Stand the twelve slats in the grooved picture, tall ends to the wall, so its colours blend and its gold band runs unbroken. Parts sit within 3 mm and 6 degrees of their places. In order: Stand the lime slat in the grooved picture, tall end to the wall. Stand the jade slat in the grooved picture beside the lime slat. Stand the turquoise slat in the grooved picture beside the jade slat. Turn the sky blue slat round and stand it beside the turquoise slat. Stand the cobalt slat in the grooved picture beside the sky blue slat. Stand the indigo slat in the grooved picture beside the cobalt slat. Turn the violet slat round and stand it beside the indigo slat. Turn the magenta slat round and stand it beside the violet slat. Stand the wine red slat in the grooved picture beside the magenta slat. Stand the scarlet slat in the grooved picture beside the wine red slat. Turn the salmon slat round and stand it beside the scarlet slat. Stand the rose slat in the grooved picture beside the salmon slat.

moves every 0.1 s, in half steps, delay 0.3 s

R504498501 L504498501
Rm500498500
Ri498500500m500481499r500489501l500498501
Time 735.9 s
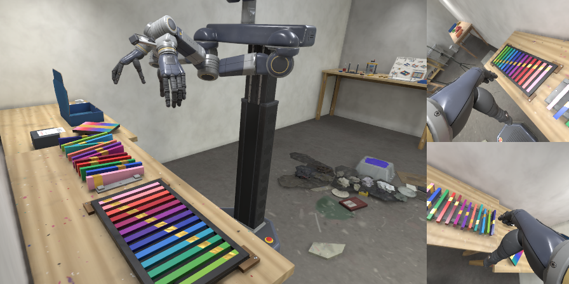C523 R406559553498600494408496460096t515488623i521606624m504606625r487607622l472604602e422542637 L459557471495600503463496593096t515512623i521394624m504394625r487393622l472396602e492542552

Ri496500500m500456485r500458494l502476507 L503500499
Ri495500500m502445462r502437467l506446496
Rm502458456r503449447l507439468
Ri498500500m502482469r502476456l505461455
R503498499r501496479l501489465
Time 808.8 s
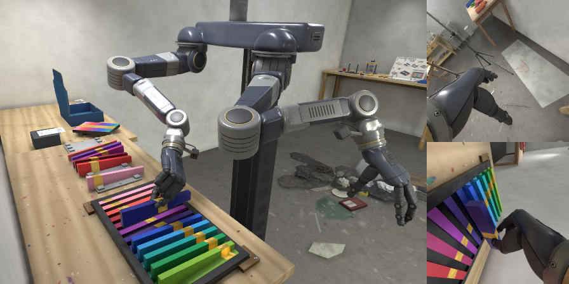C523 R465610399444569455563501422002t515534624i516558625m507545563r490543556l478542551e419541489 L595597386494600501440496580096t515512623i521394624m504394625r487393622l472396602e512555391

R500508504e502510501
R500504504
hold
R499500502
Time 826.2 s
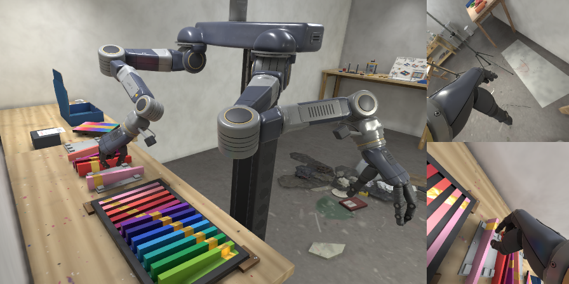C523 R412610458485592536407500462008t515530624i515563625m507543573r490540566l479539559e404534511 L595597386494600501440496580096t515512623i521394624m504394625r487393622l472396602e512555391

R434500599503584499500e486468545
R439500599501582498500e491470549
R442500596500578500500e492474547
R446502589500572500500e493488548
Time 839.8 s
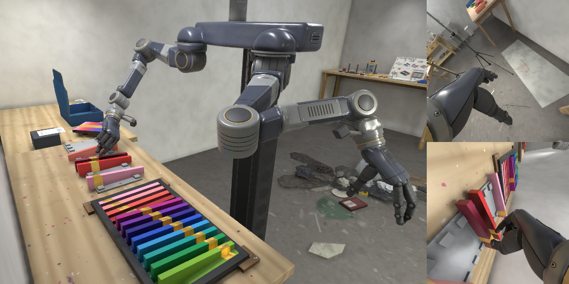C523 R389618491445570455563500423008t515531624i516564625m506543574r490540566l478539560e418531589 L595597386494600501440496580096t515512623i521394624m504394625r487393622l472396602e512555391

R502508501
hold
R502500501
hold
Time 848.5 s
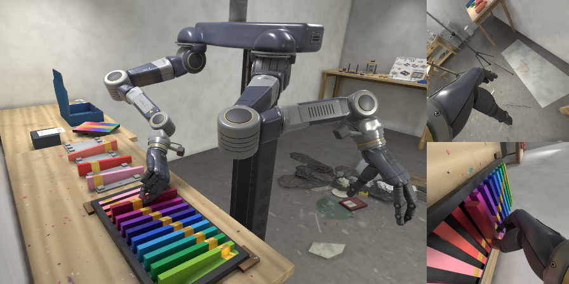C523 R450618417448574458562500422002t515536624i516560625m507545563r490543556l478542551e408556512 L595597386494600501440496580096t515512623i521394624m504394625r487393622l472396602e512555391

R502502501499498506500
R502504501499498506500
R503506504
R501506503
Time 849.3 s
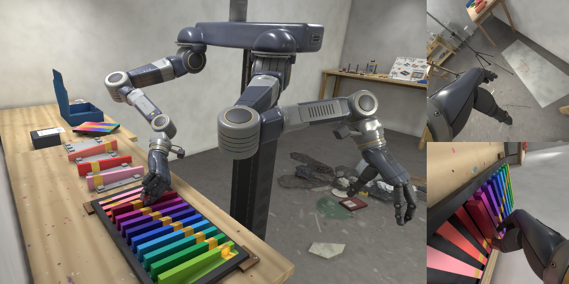C523 R451619417446572457563501422002t515536624i516560625m507545563r490543556l478542551e409558512 L595597386494600501440496580096t515512623i521394624m504394625r487393622l472396602e512555391

hold
R501498503500500500500
hold
hold
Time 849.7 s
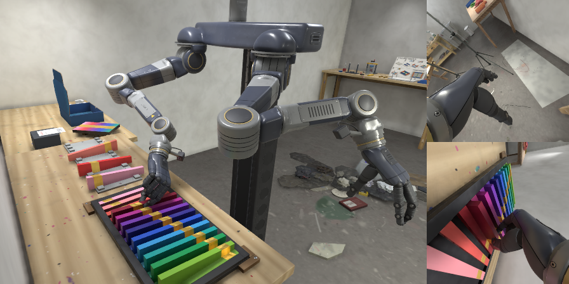C523 R451621417446572457563501423002t515536624i516560625m507545563r490543556l478542551e409559512 L595597386494600501440496580096t515512623i521394624m504394625r487393622l472396602e512555391

hold
hold
hold
Ri501491497
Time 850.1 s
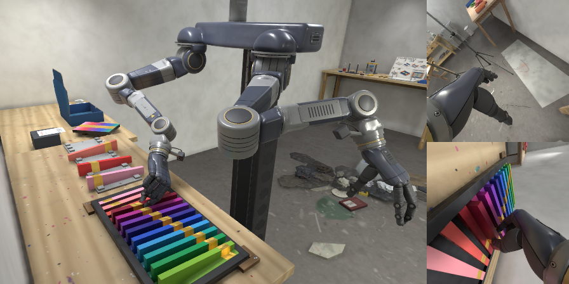C523 R451621417446572457563501423002t515536624i516560625m507545563r490543556l478542551e409559512 L595597386494600501440496580096t515512623i521394624m504394625r487393622l472396602e512555391

R500500504t501505499i501495499
Rt500499500i500501500
R498498504t500498500i500501500
R498498504t500498500i500502500
R500488504i500502500
R500476504
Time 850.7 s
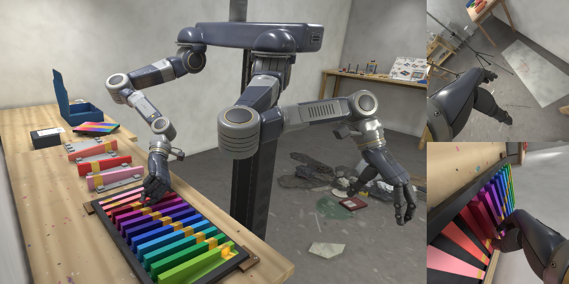C523 R451621417446572457563501423003t515535624i516560625m507545563r490543556l478542551e409559512 L595597386494600501440496580096t515512623i521394624m504394625r487393622l472396602e512555391

R498460504t500497500m500500502r500499502l500499501
R494450508m500498504r500498504l500499504
R483462520m500499508r500497505l500498506
R467484535m500499504r500499506
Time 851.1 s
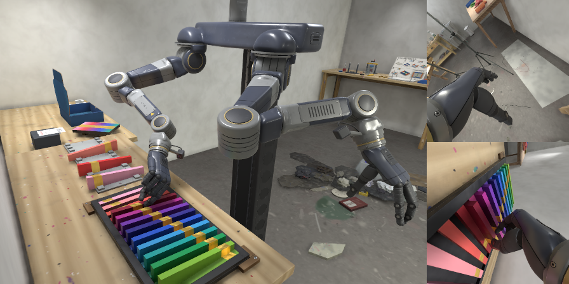C523 R450617417446572457563501423006t515533624i516563625m507545563r490543556l478542551e408556512 L595597386494600501440496580096t515512623i521394624m504394625r487393622l472396602e512555391

R445496555l500500502e475476566
R430498572m499500502r500500503l501500502
R420498583m499501504r500500502
R420500587r500500502
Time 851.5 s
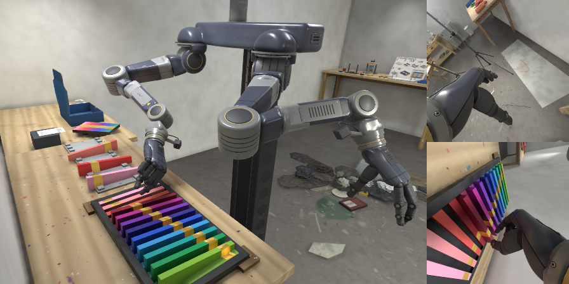C523 R445611423446572457563501423008t515530624i516563625m507544569r490540562l478539556e403550522 L595597386494600501440496580096t515512623i521394624m504394625r487393622l472396602e512555391

R421500590m500500502r500500502l500500502
R423500591499502502500m500500502
R426500593
R430500594500500500500m500500501
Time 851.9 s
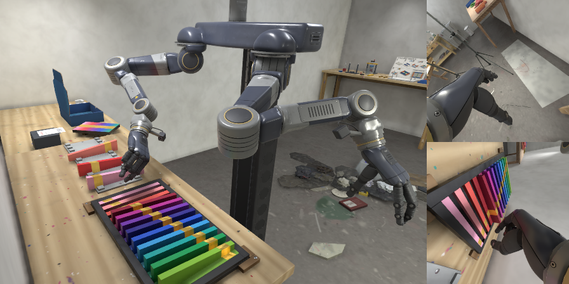C523 R427611441446572457563501423009t515530624i516563625m506544572r490541565l479539558e400543548 L595597386494600501440496580096t515512623i521394624m504394625r487393622l472396602e512555391

R431498597
R432500598500500500500
R440502593
R447504583
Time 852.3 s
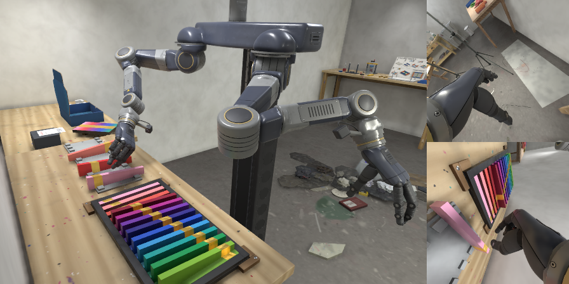C523 R413611459445571456563501422008t515530624i516563625m506544574r490541566l478539560e404536566 L595597386494600501440496580096t515512623i521394624m504394625r487393622l472396602e512555391

R462516562
R477528540
R488524519
R496516507
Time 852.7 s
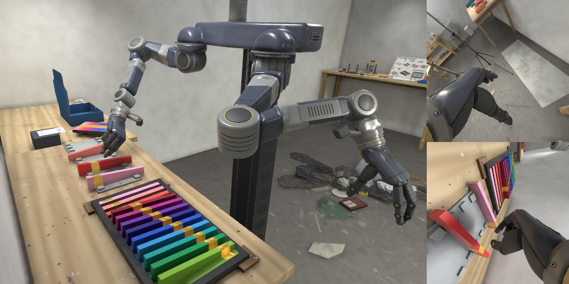C523 R398612481445571456563501422008t515530624i516563625m506544574r490541566l478540560e414527585 L595597386494600501440496580096t515512623i521394624m504394625r487393622l472396602e512555391

R501508503
R502502501
hold
R502500501497500501500
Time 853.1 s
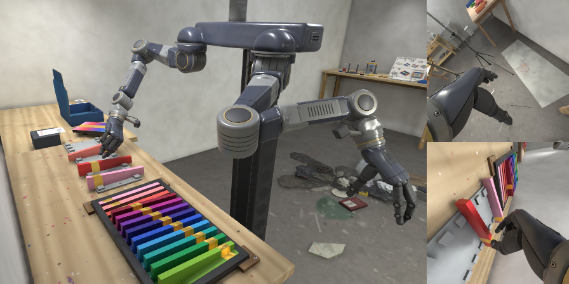C523 R395616484446571456563500423008t515530624i516563625m506544574r490541566l478540560e415530586 L595597386494600501440496580096t515512623i521394624m504394625r487393622l472396602e512555391

hold
R502498501500500500500
hold
hold
